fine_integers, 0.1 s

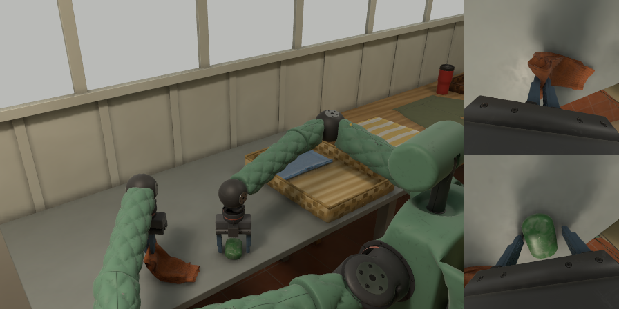R 543 260 17, 0 0 -100, -62 -78 0, 78. L 626 511 87, 0 0 -100, -71 -71 0, 7. Base. Camera -366 925 932, 72 -53 -46, -60 -80 -2
54302,26043,1674,29669,-10326,-54,7834,62644,51112,8727,28993,-12012,-5,745,0,0,0

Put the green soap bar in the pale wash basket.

54285,25947,1617,29711,-10342,18,6234,62627,51123,8731,29001,-12010,9,563,-1,-4,2
